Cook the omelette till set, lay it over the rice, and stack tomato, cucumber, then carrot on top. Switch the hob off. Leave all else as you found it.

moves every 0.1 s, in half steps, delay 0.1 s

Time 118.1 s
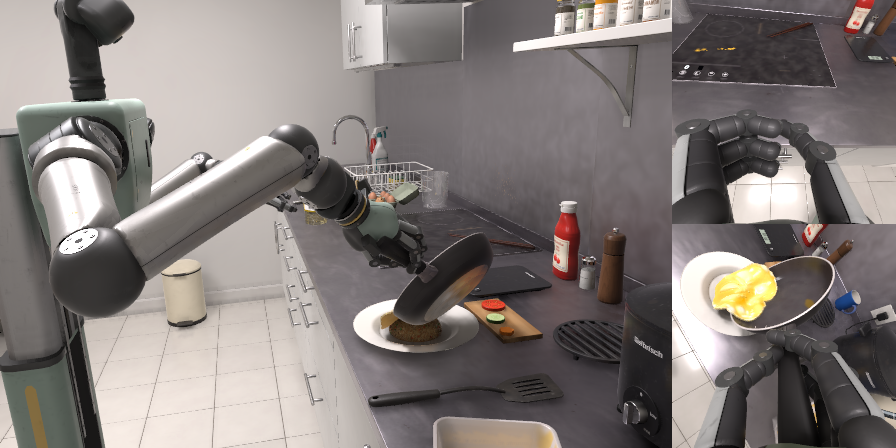C515 R525574471559568545581447474012t500490644i523491640m500520646r477500644e428546394 L462591664584553509510501400000t500500645i523489609m500489608r477489609e339588636

hold
hold
Rr500482487
hold
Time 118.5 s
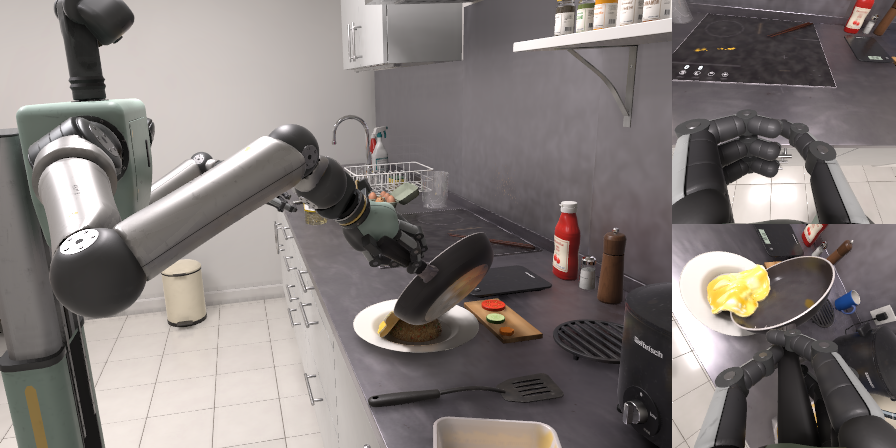C515 R525574471559567545581447474012t500490644i523491640m500520646r477500644e428547394 L462591664584553509510501400000t500500645i523489609m500489608r477489609e339588636

hold
hold
hold
R497492503
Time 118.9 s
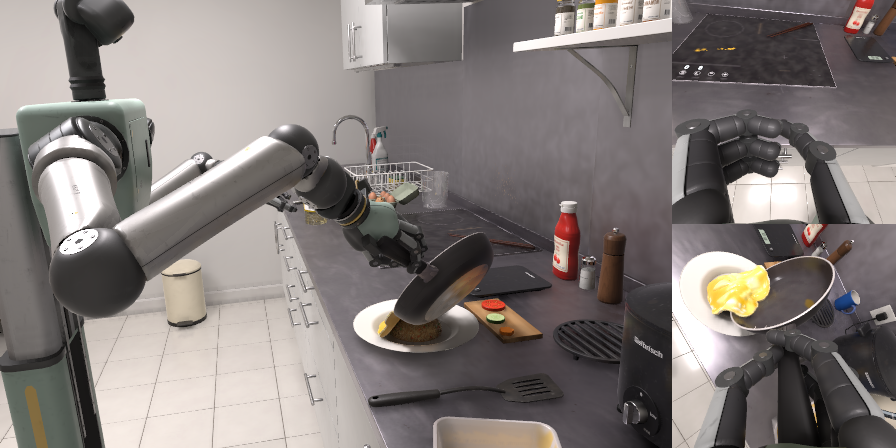C515 R525573471559567545581447474012t500490644i523491640m500520646r477500644e428547394 L462591664584553509510501400000t500500645i523489609m500489608r477489609e339588636

hold
hold
hold
R504492493504500496500
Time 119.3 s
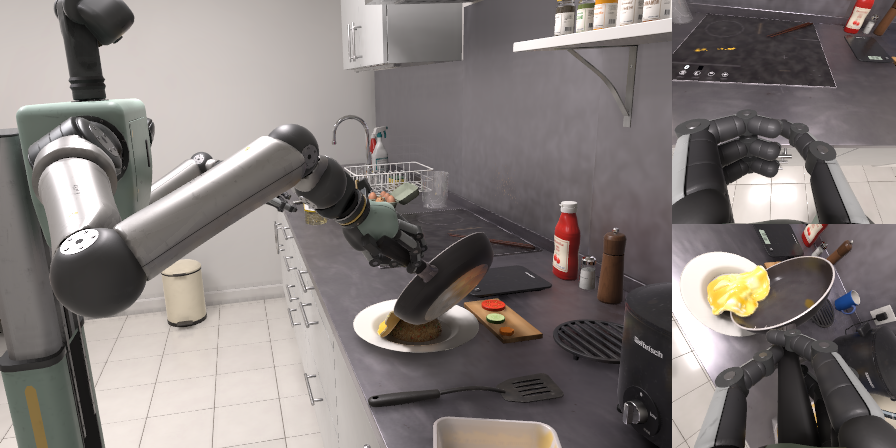C515 R525573471559567545581447474012t500490644i523491640m500520646r477500644e428547394 L462591664584553509510501400000t500500645i523489609m500489608r477489609e339588636

R512492486
R517494481
R516496479
R516494476
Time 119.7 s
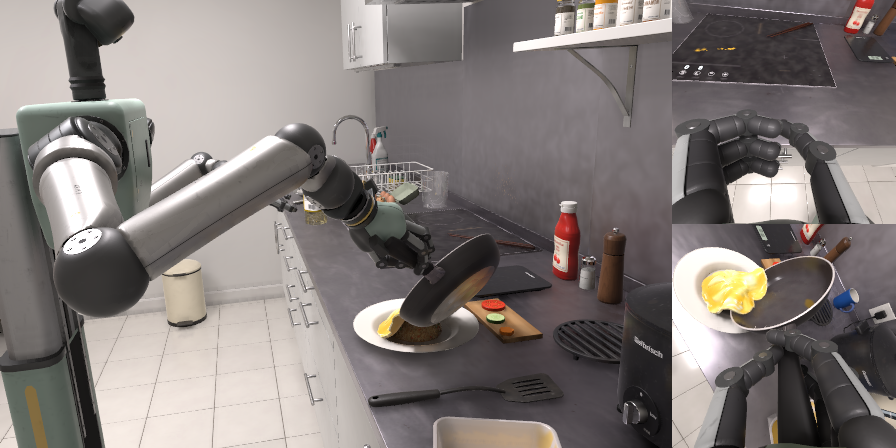C515 R529574468559568544581447474012t500490644i523491640m500520646r477500644e429547395 L462591664584553509510501400000t500500645i523489609m500489608r477489609e339588636

R516494476
R516494476
R518494478
R518494478
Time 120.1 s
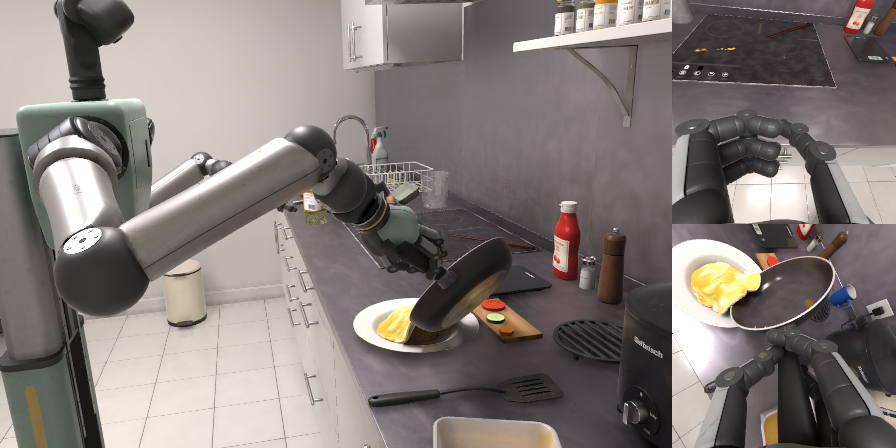C515 R533574462559568544581447474012t500490644i523491640m500520646r477500644e430546395 L462591664584553509510501400000t500500645i523489609m500489608r477489609e339588636

R518494478
R516496476
R516496479
R513496482
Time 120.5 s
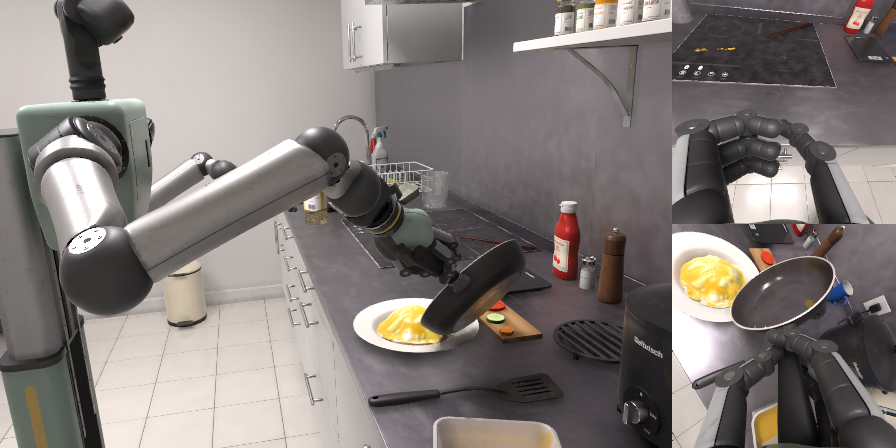C515 R537574458559568545581447474012t500490644i523491640m500520646r477500644e431546395 L462591664584553509510501400000t500500645i523489609m500489608r477489609e339588636

R512494483
R509494486507500499500
R509492486510500502500
R512492483515500505500
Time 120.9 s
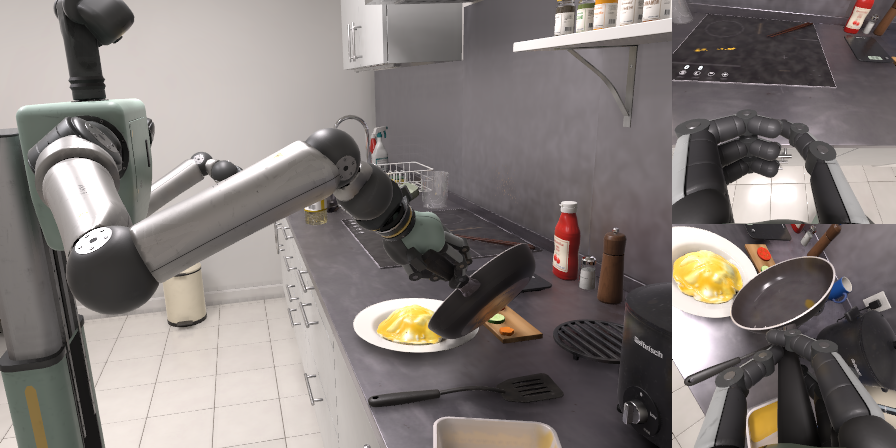C515 R540574454557568546582450473012t500490644i523491640m500520646r477500644e433547397 L462591664584553509510501400000t500500645i523489609m500489608r477489609e339588636

R518494478518500508500
R521496472521500510500e532488514
R523496470525502512500e535478514
R523498475527504513500e535480516 Le503500506
